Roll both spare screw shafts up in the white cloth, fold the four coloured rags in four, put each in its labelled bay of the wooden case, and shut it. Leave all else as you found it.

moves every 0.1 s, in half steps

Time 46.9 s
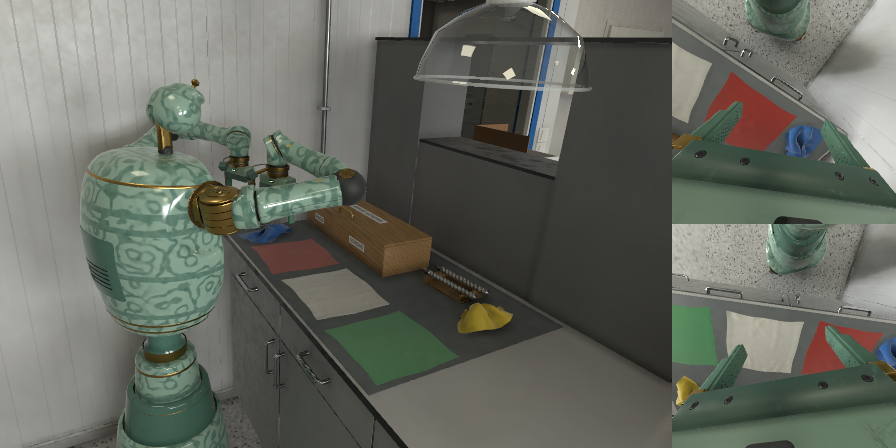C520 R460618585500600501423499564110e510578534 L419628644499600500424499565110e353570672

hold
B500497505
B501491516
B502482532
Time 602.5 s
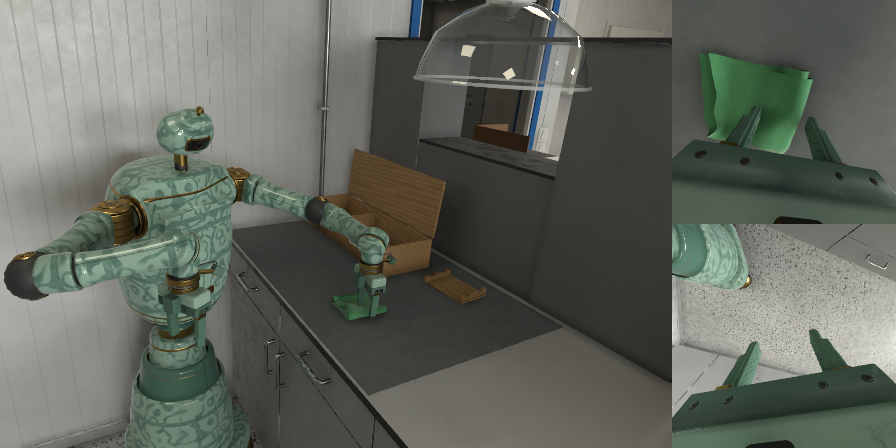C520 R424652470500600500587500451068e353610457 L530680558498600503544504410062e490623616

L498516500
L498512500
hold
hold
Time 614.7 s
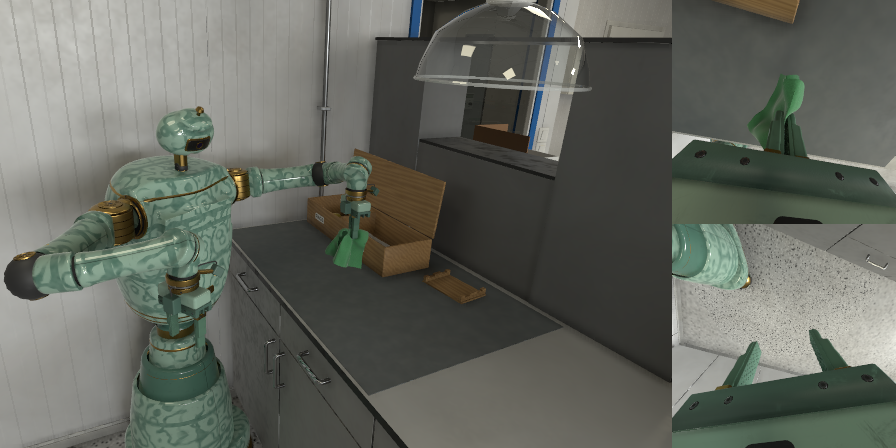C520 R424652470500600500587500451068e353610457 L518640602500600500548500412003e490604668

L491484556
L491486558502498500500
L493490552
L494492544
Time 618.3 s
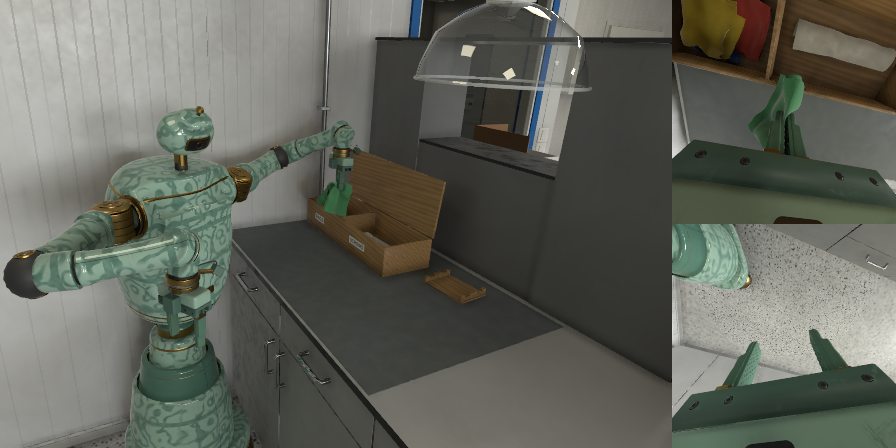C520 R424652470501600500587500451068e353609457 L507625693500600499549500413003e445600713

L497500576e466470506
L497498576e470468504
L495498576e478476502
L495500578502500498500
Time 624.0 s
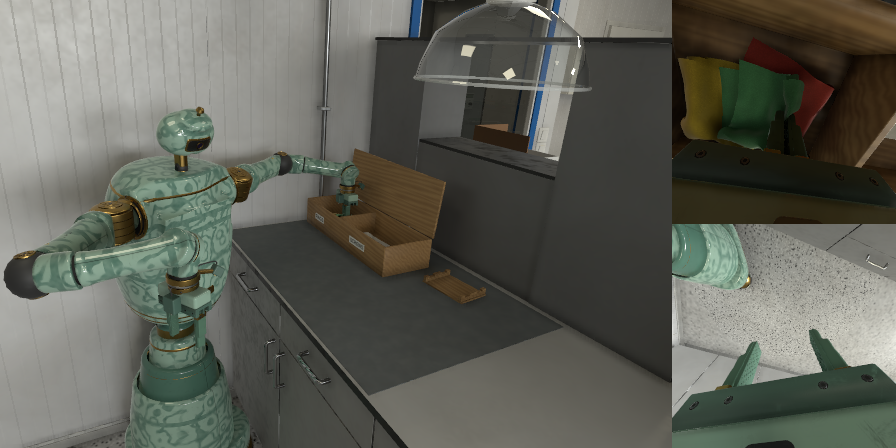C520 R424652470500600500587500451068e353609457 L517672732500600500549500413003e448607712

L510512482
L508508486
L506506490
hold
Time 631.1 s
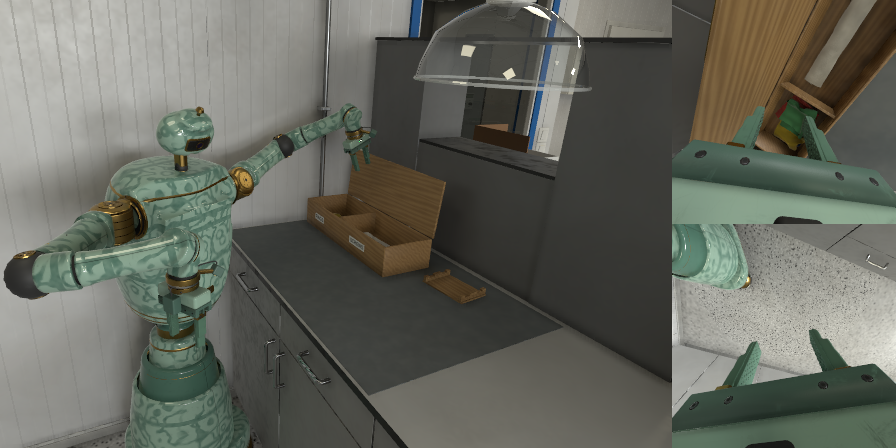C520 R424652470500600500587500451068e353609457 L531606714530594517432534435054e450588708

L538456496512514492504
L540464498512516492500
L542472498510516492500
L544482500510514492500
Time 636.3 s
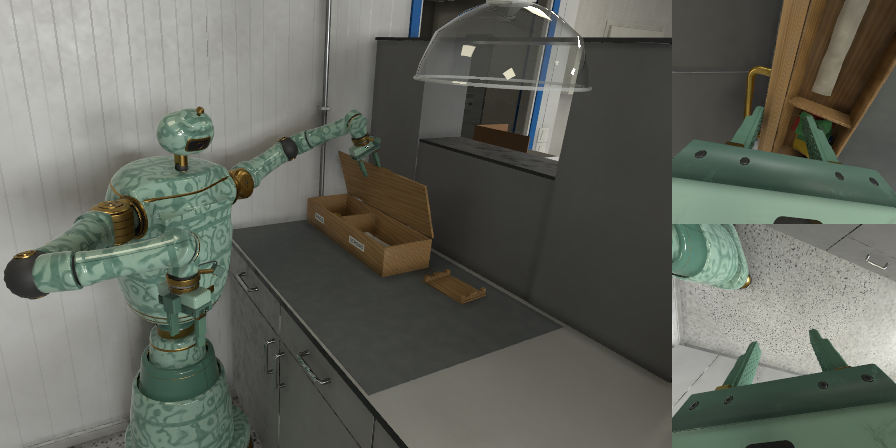C520 R424652470500600500587500451068e353609457 L540610706538590521421543456055e454590706

L492464496498500502495
L496464498
L502468500498500502492
L512470508498500504500
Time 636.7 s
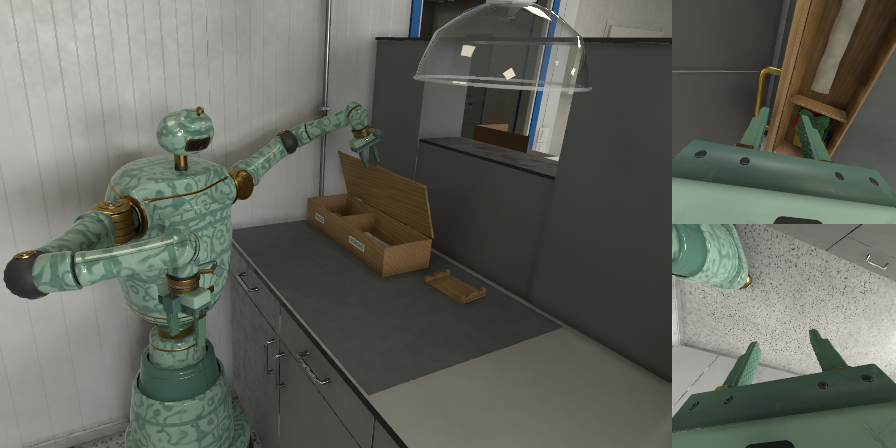C520 R424652470500600500587500451068e353609457 L539602706536591520420541456042e454583704

L522474514496500506491
L532478518496500506500
L538482522498500504494
L534490520498500502500
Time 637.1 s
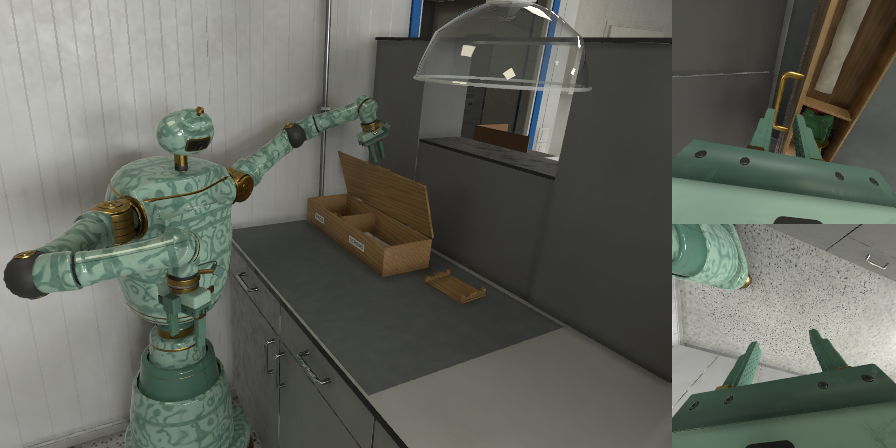C520 R424652470500600500587500451068e353609457 L546597710532593518419536454027e461575694

L526500516498500502497
L518518512498500502500
L514536510498500502500
L512542510
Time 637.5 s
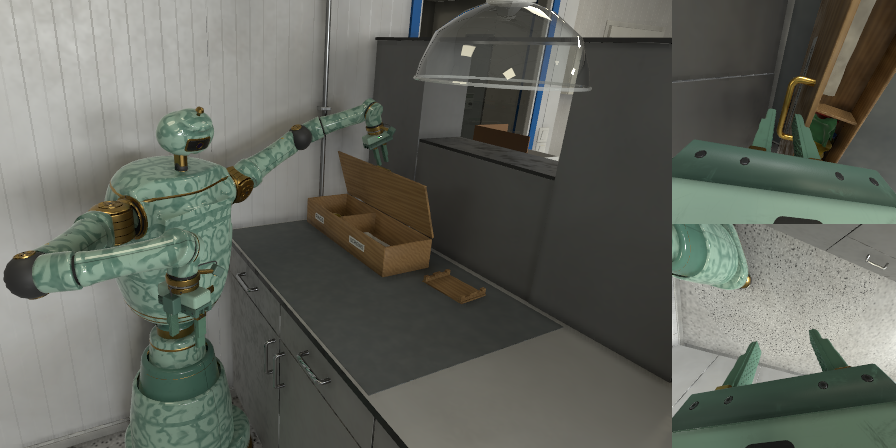C520 R424652470500600500587500451068e353609457 L550603712530594516418534454024e468575689

L512540510
L510534506
L508526504
L506520504
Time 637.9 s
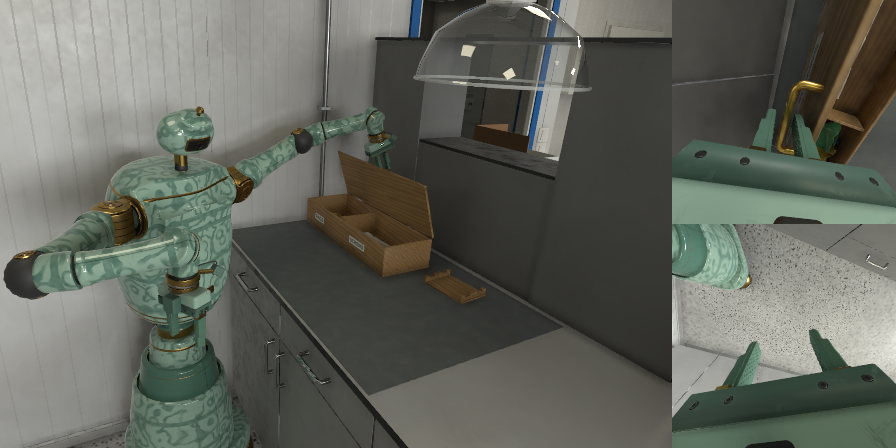C520 R424652470500600500587500451068e353609457 L553610713530594516418534454024e469579690

L502512504500500500500
L500506502
hold
hold
hold
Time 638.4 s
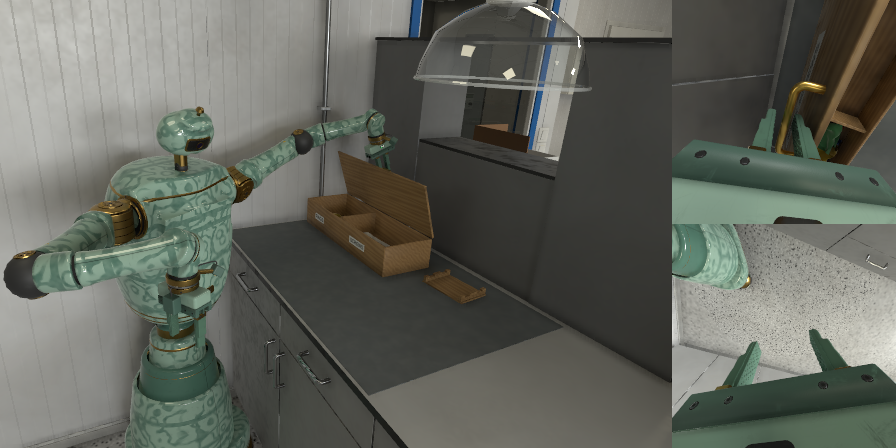C520 R424652470500600500587500451068e353609457 L553611713530594516418534454024e469580690

L500498500500500500497
hold
L498498500500500500497
hold
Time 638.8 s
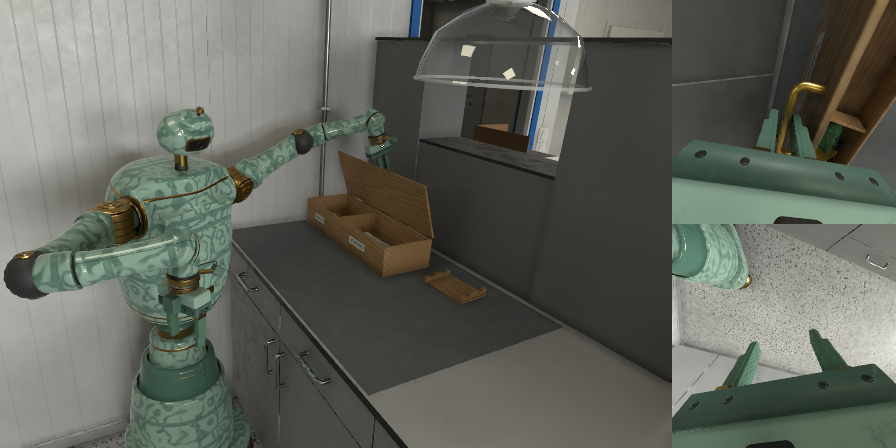C520 R424652470500600500587500451068e353609457 L553611713530594516418534454018e469580690

L500500502500500500497
L500500500
L500500500500500500497
hold
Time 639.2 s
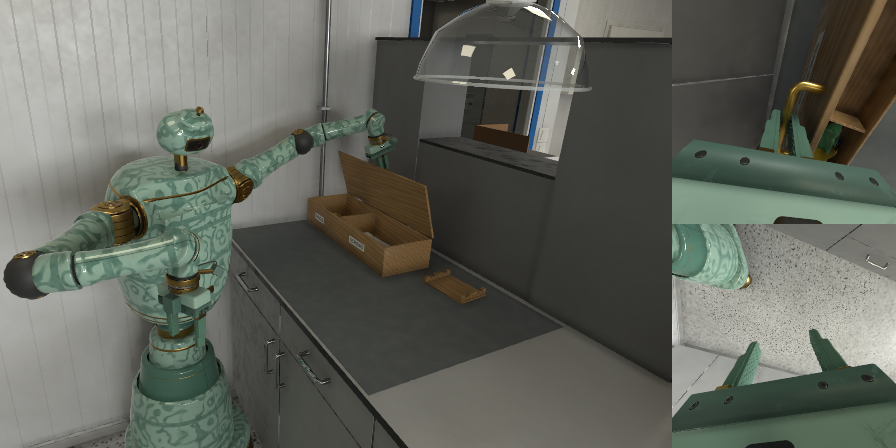C520 R424652470500600500587500451068e353609457 L553611713529594516418534454012e469580690

L500498502500500500497
hold
L500498500500500500497
hold
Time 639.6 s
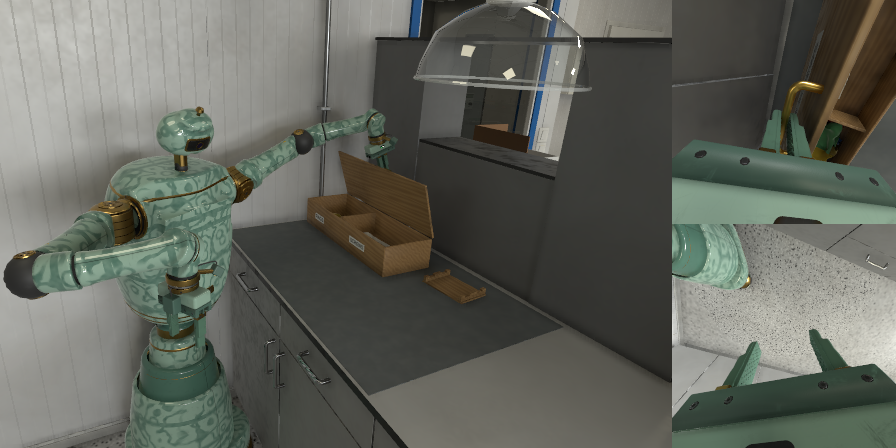C520 R424652470500600500587500451068e353609457 L553611713529594516417533455010e469580690

hold
hold
L494498500502498496500
L490498496502498494500
L482500494502496494500e472518536
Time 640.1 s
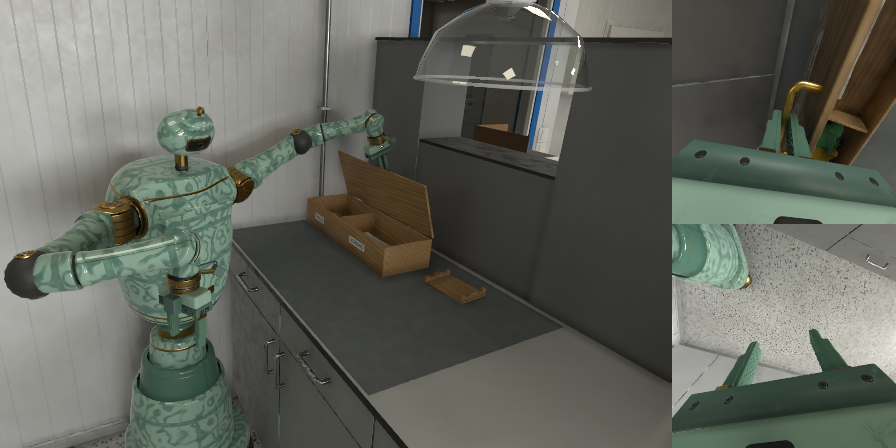C520 R424652470500600500587500451068e353609457 L552611713531593517418536455010e466580693

L478500490504496492500
L476502490504498490500
L476502488504498490500
L474502488502498490500
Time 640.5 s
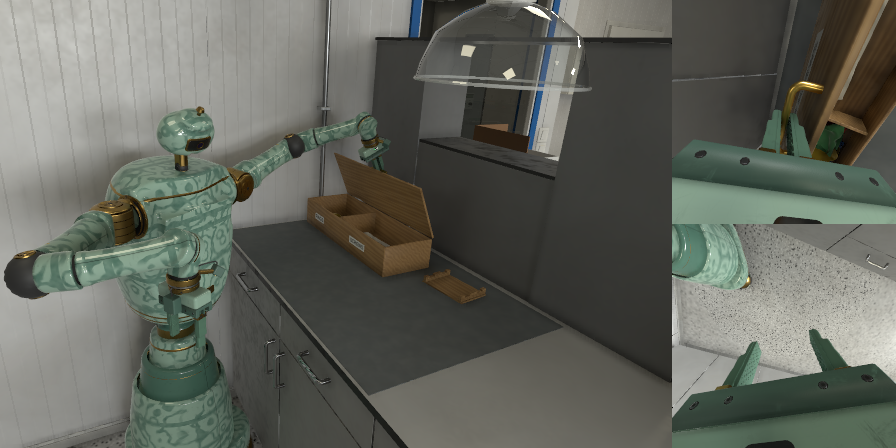C520 R424652470500600500587500451068e353609457 L548612711537590522421543457010e460587702

L474504488502498492500
L474504488502498492500
L474504488502498492500e480538520
L474504488502498492500e476520518
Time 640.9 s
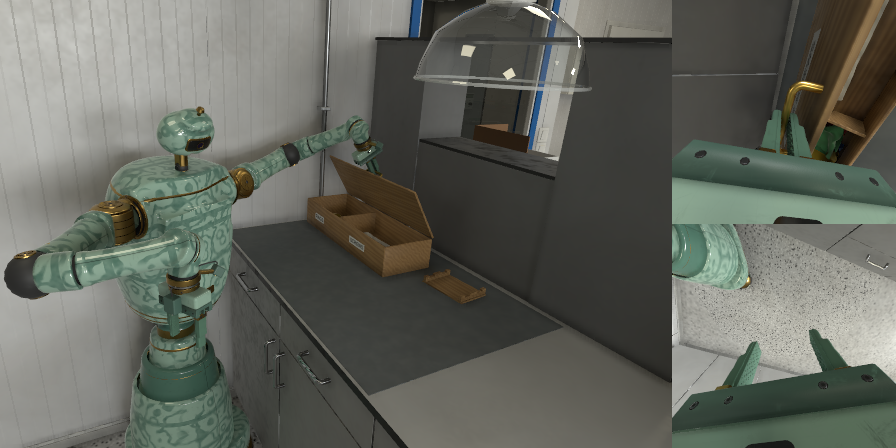C520 R424652470500600500587500451068e353609457 L544613708543587525424549458010e455597707

L474506488502498492500e470510518
L474506488500498492500
L472508486500498494500
L474508488500498496500
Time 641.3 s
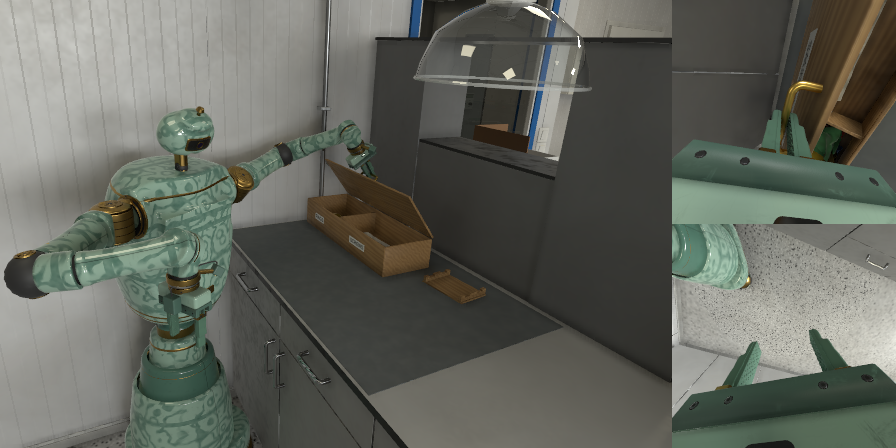C520 R424652470500600500587500451068e353609457 L539616705548583527427555460010e448597711

L474510488500498496500
L474510488500498496500
L476510488500498496500
L476512488
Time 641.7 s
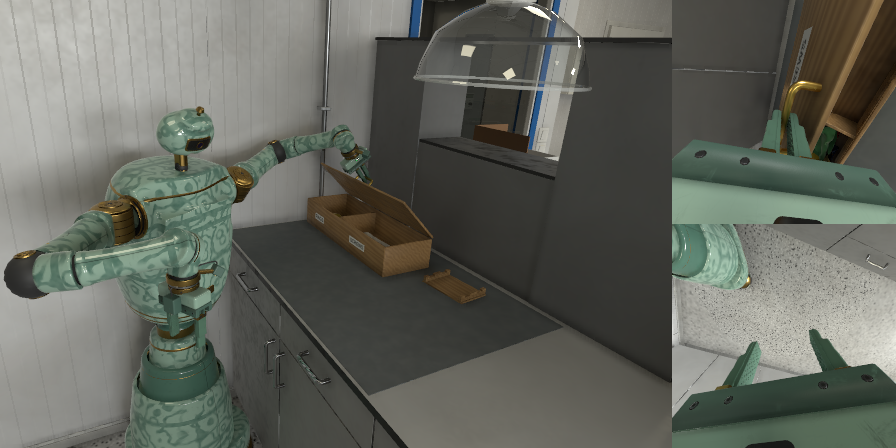C520 R424652470500600500587500451068e353609457 L534619703551581529429558461010e442595713

L476514488
L476514488
L476516488
L478516488
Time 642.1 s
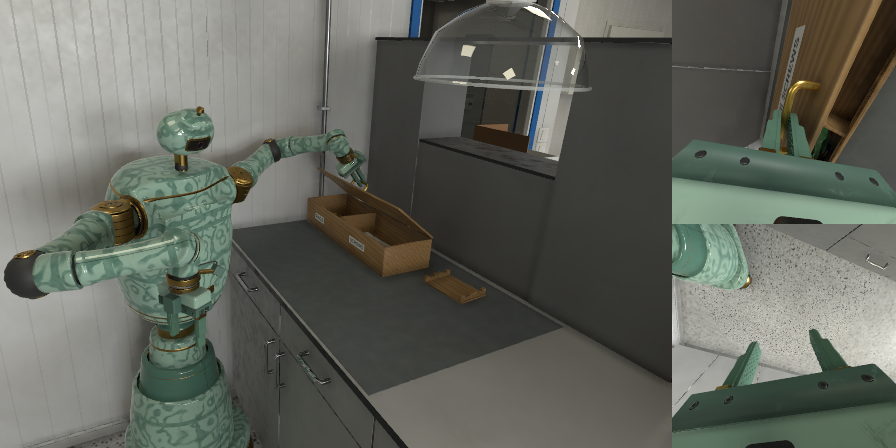C520 R424652470500600500587500451068e353609457 L530622701551581529429558461010e438594714

L480516488
L480516490
L480518490
L480520490
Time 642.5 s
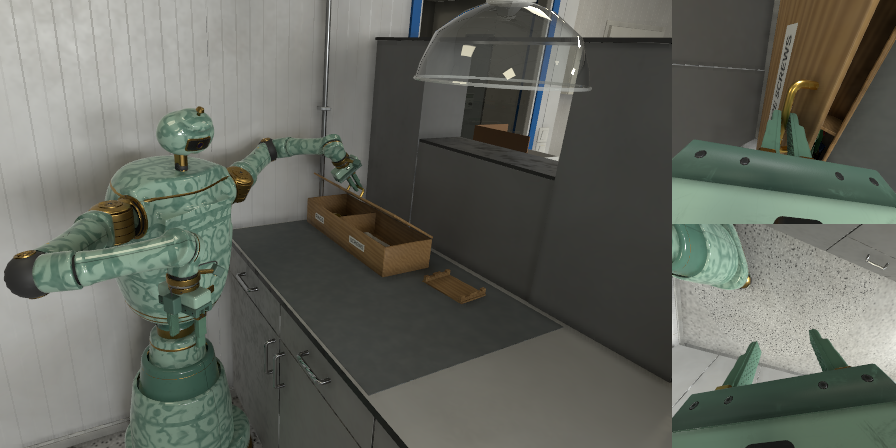C520 R424652470500600500587500451068e353609457 L526627698551581529429558461010e435594715

L482520490
L482520490
L484522490
L484522492
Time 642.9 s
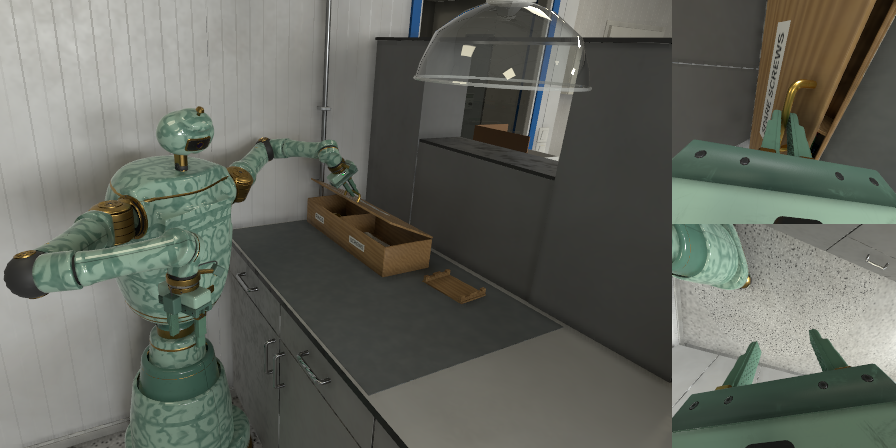C520 R424652470500600500587500451068e353609457 L523632696551581529429558461010e432594716

L486522492
L486524492
L486524492
L488524492
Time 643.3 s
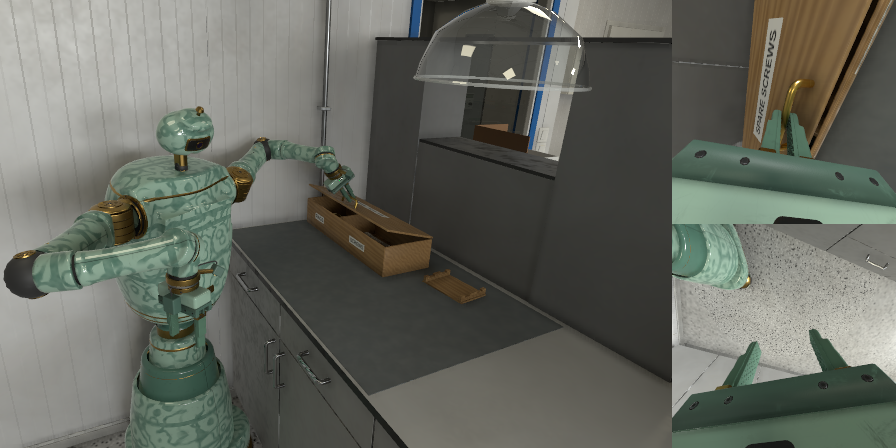C520 R424652470500600500587500451068e353609457 L520637695551581529429558461010e430594716

L488524494e492510504
L490522494
L492520496
L494514496
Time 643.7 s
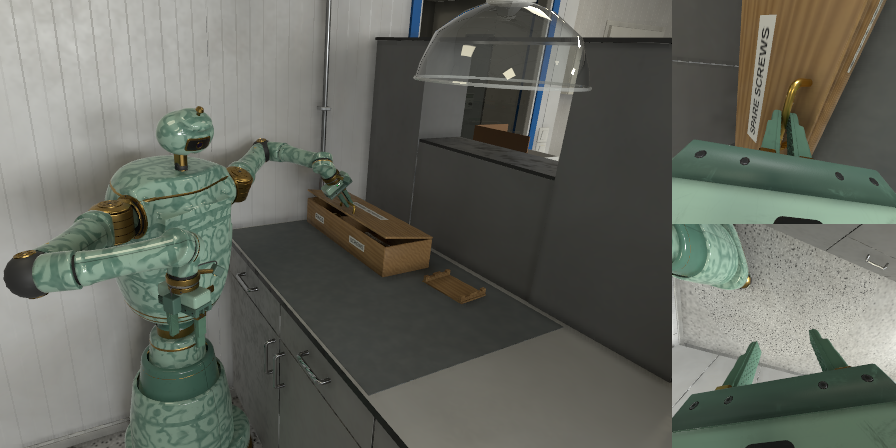C520 R424652470500600500587500451068e353609457 L518642694551581529429558461010e429595717

L496508498
hold
hold
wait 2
L498502498
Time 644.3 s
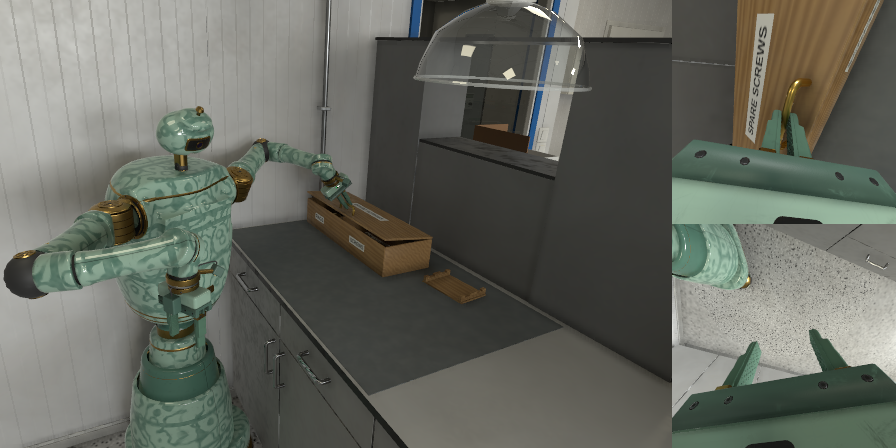C520 R424652470500600500587500451068e353609457 L517643694550581529429558461010e429595717

L498504498
L498504498
L498506498
L496506498496498500500
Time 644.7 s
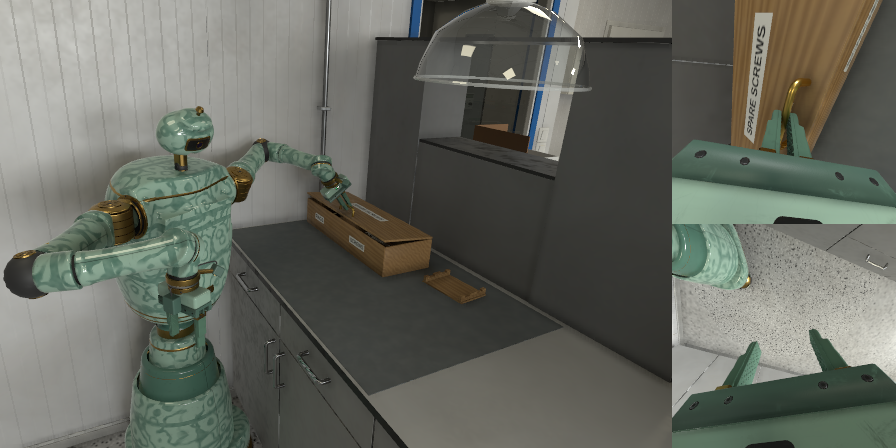C520 R424652470500600500587500451068e353609457 L517645693550581529429558461010e429595717

L496506498
L498508498
L498508498
L498508498
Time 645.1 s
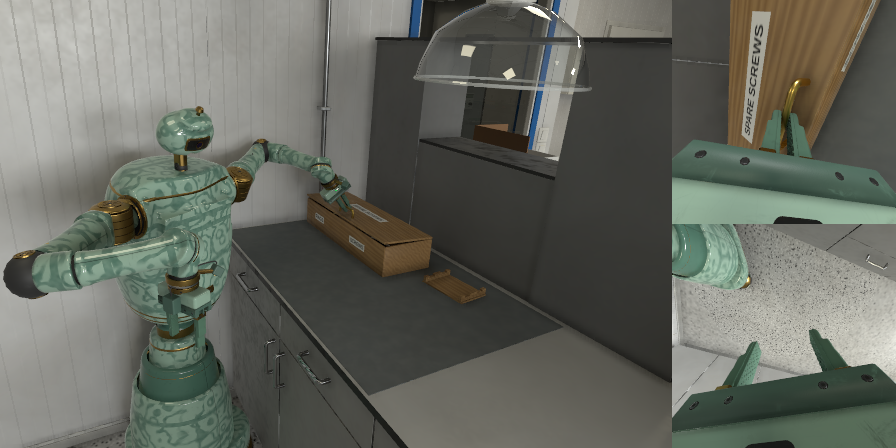C520 R424652470500600500587500451068e353609457 L517646693550582528429558460010e429596717

L498506498
L498506498
L498506498
L498508498
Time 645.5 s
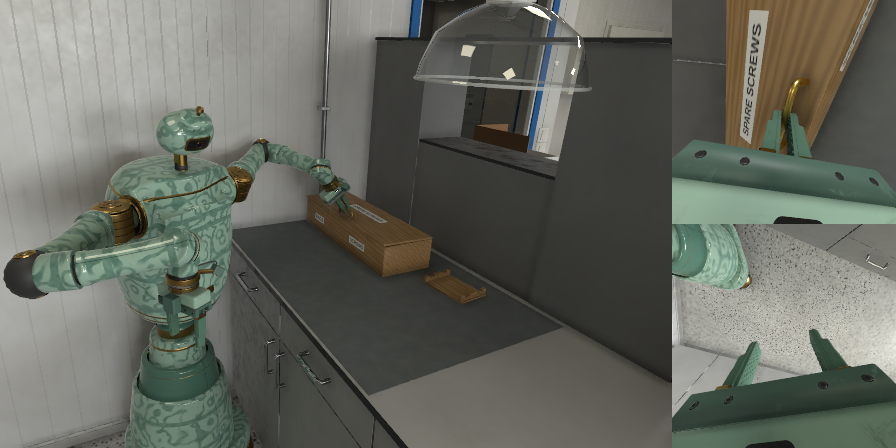C520 R424652470500600500587500451068e353609457 L516648693550582528429558460010e428596717

L498508498
L498506498
L498506498
L500500500
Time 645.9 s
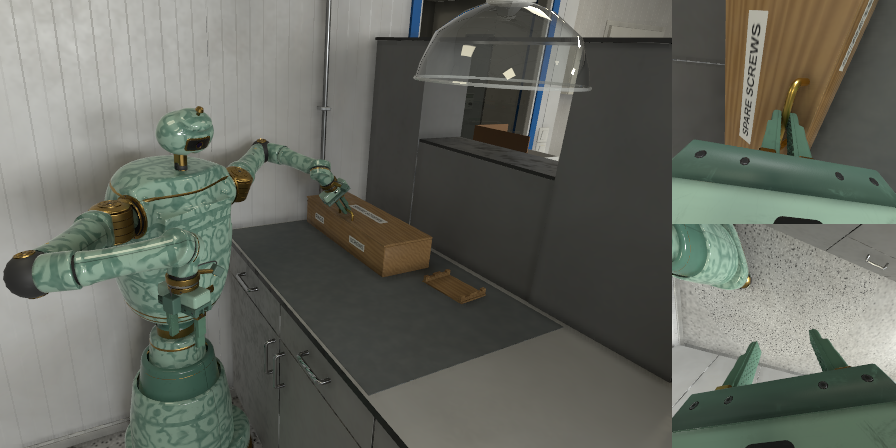C520 R424652470500600500587500451068e353609457 L516648693551581528429558460010e428596717

hold
hold
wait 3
L500500498498498500516
hold
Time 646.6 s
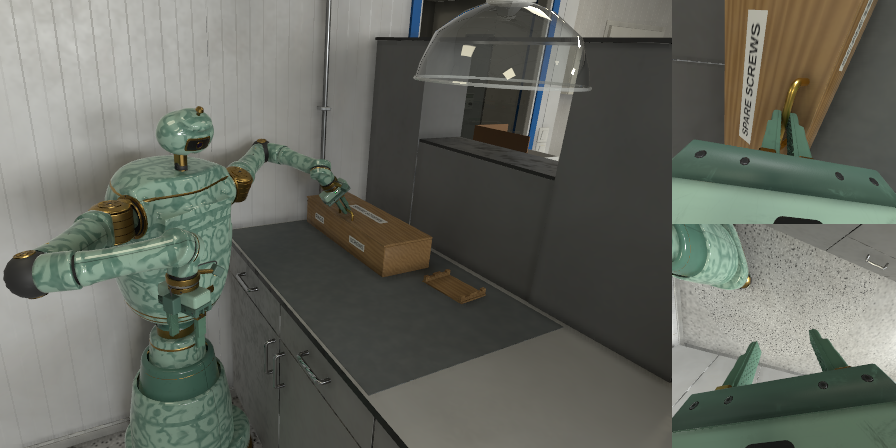C520 R424652470500600500587500451068e353609457 L516648693550582528429557460010e429596717

hold
hold
hold
hold
L492488498
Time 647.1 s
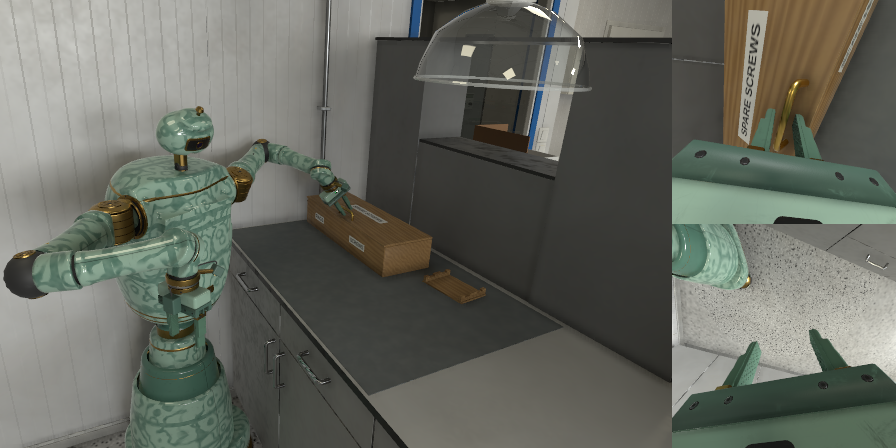C520 R424652470500600500587500451068e353609457 L516648693550582528429557459026e429596717

L484474494500502500504
L478464488
L474456484498502502509
L472452472496500506500
